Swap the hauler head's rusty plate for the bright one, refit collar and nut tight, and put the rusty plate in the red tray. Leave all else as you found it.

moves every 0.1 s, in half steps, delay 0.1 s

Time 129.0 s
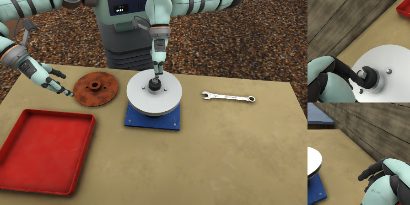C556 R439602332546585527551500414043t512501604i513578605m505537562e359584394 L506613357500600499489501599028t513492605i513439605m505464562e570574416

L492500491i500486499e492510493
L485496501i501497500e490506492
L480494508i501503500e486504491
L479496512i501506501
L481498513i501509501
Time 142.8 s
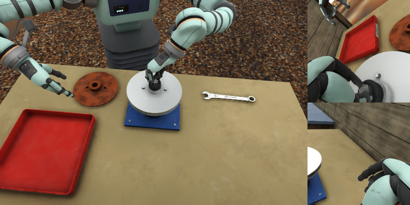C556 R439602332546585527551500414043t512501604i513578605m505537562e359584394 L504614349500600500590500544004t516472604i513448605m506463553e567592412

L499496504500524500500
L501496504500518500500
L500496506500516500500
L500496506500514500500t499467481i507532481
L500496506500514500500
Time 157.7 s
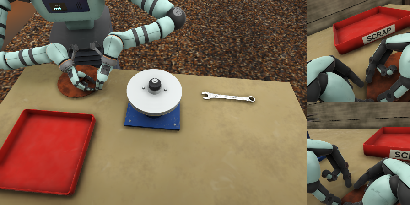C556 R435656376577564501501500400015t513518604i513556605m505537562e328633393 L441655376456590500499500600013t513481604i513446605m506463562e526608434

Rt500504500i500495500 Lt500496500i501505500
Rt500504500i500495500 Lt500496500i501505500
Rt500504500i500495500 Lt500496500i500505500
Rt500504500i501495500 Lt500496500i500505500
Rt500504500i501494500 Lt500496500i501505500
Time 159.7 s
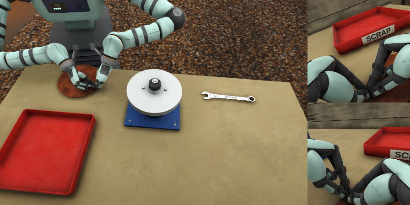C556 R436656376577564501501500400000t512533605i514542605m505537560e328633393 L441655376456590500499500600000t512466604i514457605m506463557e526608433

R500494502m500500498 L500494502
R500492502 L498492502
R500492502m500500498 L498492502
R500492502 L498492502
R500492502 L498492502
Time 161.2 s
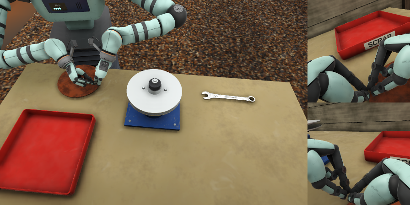C556 R436650376576564501501500400000t512533604i514542605m505537557e329631392 L441649376456590500499500600000t512467604i515459605m506463557e526604433

Ri501497499
R498496502
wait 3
R491484507t501500500i500501500e495490495 L489484507t500499500i500497501
R480472511500502500500t500487502i498515503m500500502e487486494 L480470511500502500500t500513501i498482503m500500502
R472474512t500472501i498531501m500500504 L473472516t500528501i498469503m500500504
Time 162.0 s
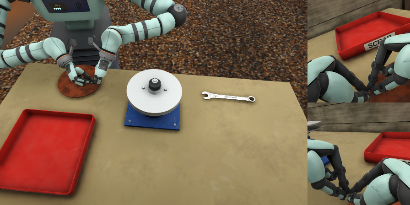C556 R435648376577564501501500400000t512533604i515543605m505537557e328630391 L440648376456590500499500600000t512468604i515460605m506463557e526604432

R470480516t500468500i499533500m500500505 L469480520t500532500i498464501m500500505
R467488518500502500500i499529496 L465488521500502500500t500523499i499468497
R465494517t500488499i500517496 L465494521i500482496
R465496517i500506497e467510520 L465498521498502500500i500493497
R465496519i500500499e468518528 L465498521t500501500i500500499
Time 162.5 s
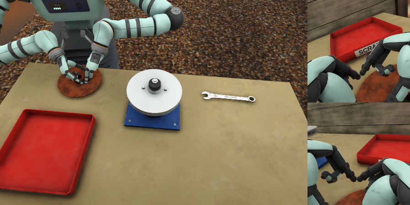C556 R427644380576564500499500400044t513501604i513579606m505537562e321630393 L432644381456590500500500600044t512499605i513421607m506463562e523605427

R463498519500502500500 L469498520500502500500
R465498517t500501500i500498500 L473498518i500501500
R469498516 L475496517500502500500t501499500i500502500
R474498515500502500500 L478496513
R476498515 L487496508
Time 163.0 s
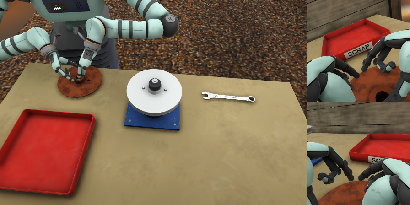C556 R417644385576564499498500400044t513501604i513578605m505537563e311632400 L423644386456590501502500600045t513500604i513422605m506463562e516610421

R478496513
hold
R497498504 L500498502
R500498502
hold
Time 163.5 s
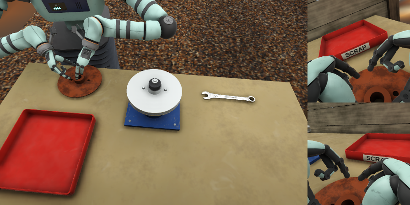C556 R413644387576564498498500400044t513501604i513578605m505537563e308632402 L422644386456590501502500600044t513499604i513423606m506463562e516610420

hold
hold
L499498504
hold
L500498502
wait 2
R504518503 L494518503
R510536503e505516511 L489536505500502498500
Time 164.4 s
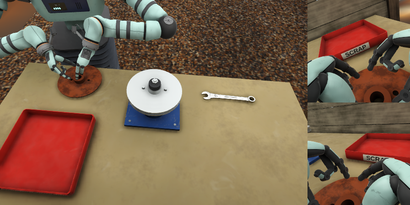C556 R413646387576564499498500400044t513501604i513578605m505537563e308633403 L422646387456590501502500600044t513499604i513423606m506463562e515612421

R508540503e502516512 L492540503
R506536503e500512512 L496534501
R502528502e499508510 L498526502
R500518502e497506508 L498518502
R500508502e500502502 L499510504
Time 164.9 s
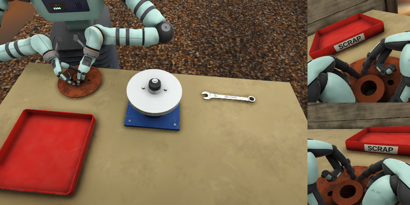C556 R415655387576564498498500400044t513501604i513578605m505537563e308637406 L421655387457590501503500600044t513499604i513423606m506463562e514618423

hold
R500498502
Rt500503500i500495500 Lt500497500i500502500
Rt500505500i500493500 Lt500495500i500504500
Ri500493500 Li500504500
Rt500504500i500493500 Lt500496500i500504500
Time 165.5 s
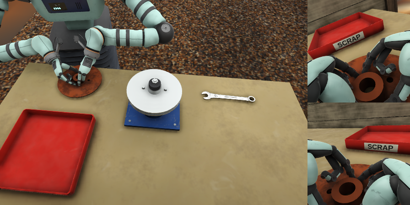C556 R415656387576564498498500400038t513504604i513573605m505537563e308637406 L421655387457590501503500600040t513496604i513425606m506463562e514619423

Rt500504500i500494500 Lt500496500i500504500
Ri500494500 Lt500496500i500504500
Rt500503500i499495500 Lt500496500i500504500
Rt500504500i499499500 Lt500496500i500505500
Rt500504500i500501500 Lt500496500i500505500
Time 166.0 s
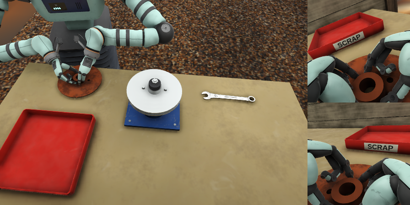C556 R415656387576564498498500400029t512509604i512566605m505537563e308637406 L421655387457590501503500600031t513490604i513431606m506463562e514619423

Rt500505500 Lt500496500i500505500
Rt500505500 Lt500496500i499500500
Rt500501500i500499500 Lt500496500i500499500
Rt501514498i501485498m500500499 Lt500494499i500507499
Rt502528493i503471493m500500497 Lt501480496i502523495m500500498
Rt504538486i505463486 Lt503467490i505536488m500500497
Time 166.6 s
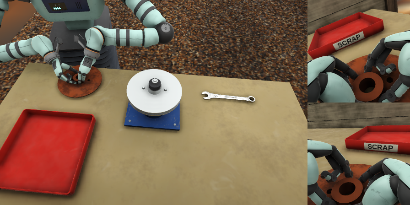C556 R415656387576564498498500400024t512514604i512565605m505537562e308637406 L421655387457590501503500600025t513486604i512434605m506463562e514619423

Rm500500497 Lt504464487i506537485
Rt505539485i506464485m500500497 Lt505462485i507538484m500500497
R502496502498500500500 Lt505462485m500500497
Rm500500497
L496498501m500500497
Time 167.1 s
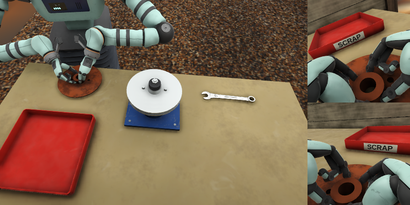C556 R415656387576564498498500400022t512515604i512562605m505537558e308637406 L421655387457590501503500600022t512484604i512437605m506463558e514619423

R504498501500500498500
Rm500500498
Lm500500498
hold
Rm500501498 L494498503
R506498503 Lm500499498
hold
R504496503500500500500 L495496503
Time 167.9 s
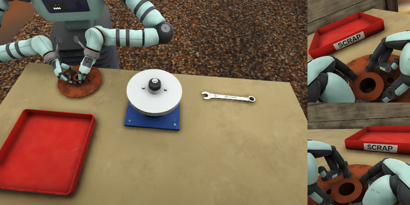C556 R415656387577564498497500400022t512515604i512563605m505538553e308637406 L421655387457590501503500600022t512484604i511436605m506462553e514619423

R504494503 L495494503
R506492503 L494492503
R504490503 L494490503
R504490503 L495488503
R504488503 L495486503
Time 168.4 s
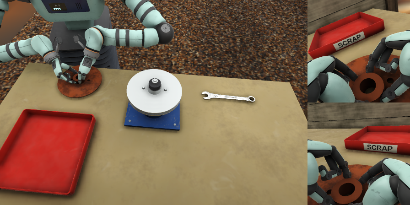C556 R415655387576564498497500400022t511515604i512563605m505538553e309637406 L421655387457590501503500600022t511484604i511437605m506462553e514618423

R503486505 L495486503
R503486505 L495484503
R504484503 L495482503
R504482503 L495480503e499484490
R504480503 L495480503
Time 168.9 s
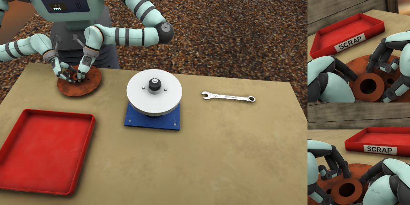C556 R415653387576564498497500400022t510516604i512563605m505538553e309637406 L421653387457590501503500600022t510484604i511437605m506462553e514617422

R504480503 L495478503
R503484505e504490488
hold
hold
R504492503
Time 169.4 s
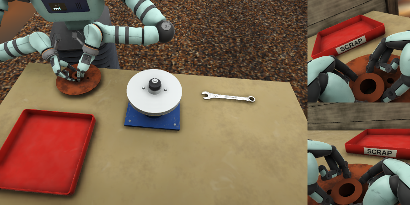C556 R415651387576564498497500400022t509516604i512563605m505538553e309635405 L421651387457590501503500600022t510484604i512437605m506462553e514615421

R504490501 L495490503
R505482497 L492480497
R504472488 L491470489502500502500
R503460480500498498500 L491458481
R502452472500496498500t509538485 L490450472500498502500
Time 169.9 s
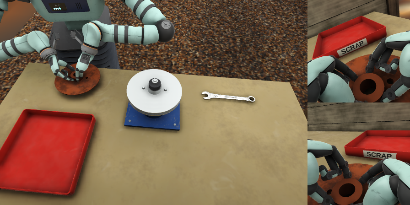C556 R415648385576564498497500400022t509516604i512563605m505538553e309634403 L420648384457590502502499600022t509484604i511437605m506462553e514614420

R500448458 L488446458
R498448443500496500500e489436462 L485446445500498500500t509462484
R498458431500494500500e486434468 L485458433500498500500
R495472423e487446478 L484472425500498502500
R495482419498496498500e490458482 L483482421500498502500
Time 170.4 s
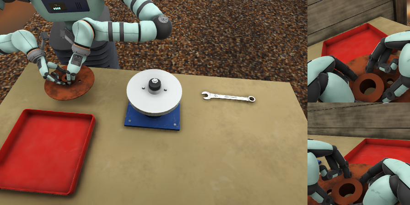C556 R412638367576565501500501400022t510516604i512563605m505538553e305618395 L418638367457590501499498600022t509484604i511437605m506462553e509605411

R495486419498494498500 L483486419500498502500
R495488419 L483488419498498502500
R495488419500496498500 L483488419498498502500
R495488419500496498500 L483488419498498502500
R495488419498496498500 L483488419498496502500t510462484
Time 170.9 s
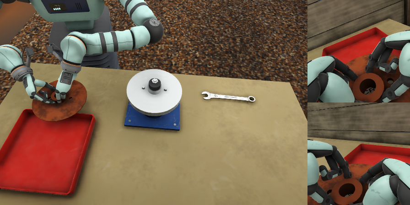C556 R410638346576565504503502400022t510516604i512563605m505538553e305611392 L416638346457590501496498600022t509484604i511437605m506462552e501604405

R497488419498496498500t510538484 L483488421500496502500
R497488421498496500500e530460472 L483488421
R497488421500496500500e537458469 L483488421498498502500
R497488421500496498500e545464470 L483488421498496502500
R497490421498496498500e551476471 L483490419
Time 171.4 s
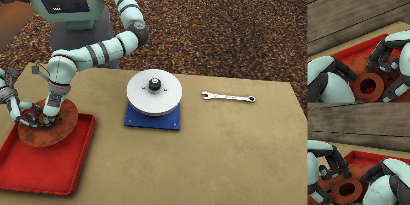C556 R406638320576565508507504400022t510516604i511563605m505538553e312600385 L413638320457590500493496600022t510484604i512437605m506462552e483602397

R499494423 L484494423498498502500
R500518439498498500500 L486520441498496502500
R504538458 L487540460
R507548481498498498500 L491548481
R508544499 L494542499
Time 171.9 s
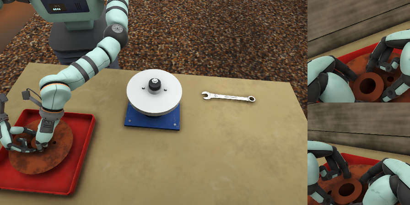C556 R404648304576565510510503401021t510517604i511563605m505538553e323606381 L411648305457590500491496599022t511484604i512437605m506462552e465604394

R511532508 L495532507498500502500
R511520510 L495520509
R509506507500500500500 L495504509
hold
hold
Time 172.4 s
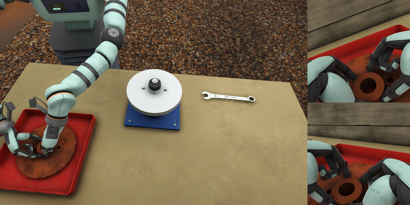C556 R404654304576565509510503401021t511516604i512563605m505538553e326611382 L411654305457590499491497600022t511484604i512437605m506462552e463607395

L493496505
hold
L493496505
hold
hold
